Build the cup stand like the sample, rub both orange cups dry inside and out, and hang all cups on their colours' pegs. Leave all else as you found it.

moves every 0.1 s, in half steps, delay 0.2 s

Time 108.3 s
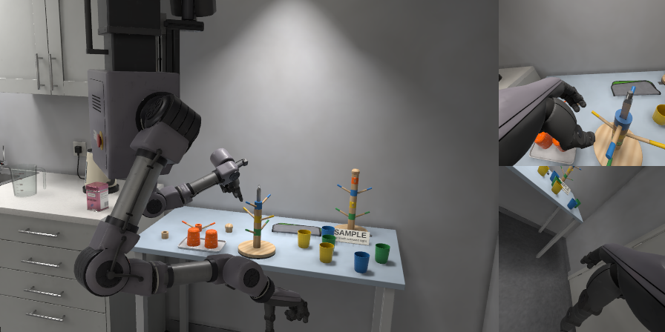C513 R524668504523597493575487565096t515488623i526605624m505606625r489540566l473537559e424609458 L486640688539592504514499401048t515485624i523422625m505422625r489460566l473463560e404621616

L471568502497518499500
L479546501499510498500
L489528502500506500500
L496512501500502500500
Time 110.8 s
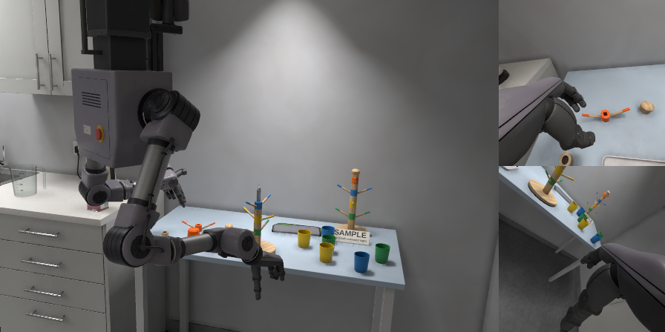C513 R515668559524597499557487581096t515488623i526605624m505606625r489540566l473537559e429609490 L425657727539592505520497402048t515485624i523422625m505422625r489460566l473463560e358620637

L428554473501538494500
L418560470501544494500
L421558470503542493500
L428550473502534492500
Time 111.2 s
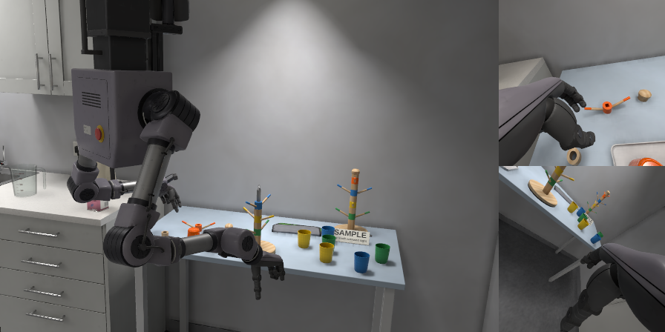C513 R515668559524597499557487581096t515488623i526605624m505606625r489540566l473537559e429609490 L414666723541591497499497400048t515485624i523422625m505422625r489460566l473463560e338613637

L444534479503524493500
L464520488502514496500
L484510494502506496500
L494506499501502497500
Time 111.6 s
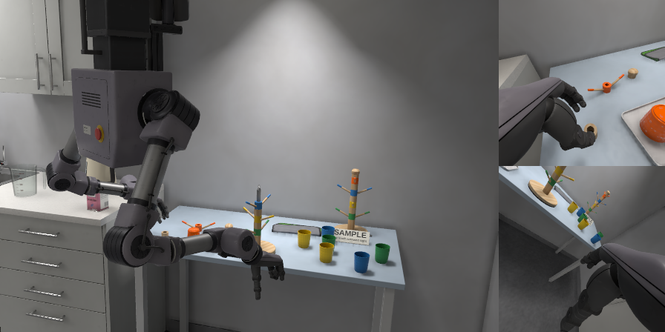C513 R515668559524597499557487581096t515488623i526605624m505606625r489540566l473537559e429609490 L401674718543590489477500403048t515485624i523422625m505422625r489460566l473463560e325605638

L497502499
hold
hold
hold
